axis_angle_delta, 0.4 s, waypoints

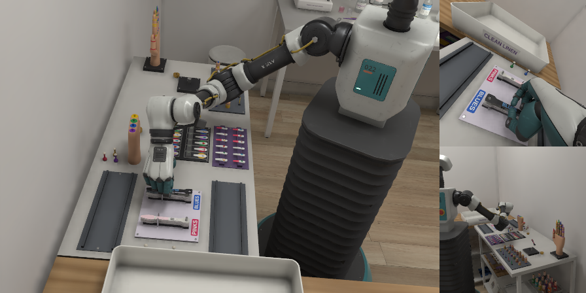R 495 -375 39, -6 14 -99, 92 40 0, 0, tips 17 35 106, 19 55 108, 7 44 67, -10 41 60, -21 41 54. Base. Camera 1176 48 854, -72 -31 -63, -47 87 11

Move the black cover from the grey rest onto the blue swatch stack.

position: 0.0 0.0 -0.7; rotation: -0.97 0.15 -0.19 0.1; thumb: 0.1 0.3 -0.1; index: 0.0 -0.3 -0.2; middle: 0.0 0.0 0.0; ring: 0.0 0.0 0.0; little: 0.1 -0.1 0.1
base: 0.0 0.0 0.0
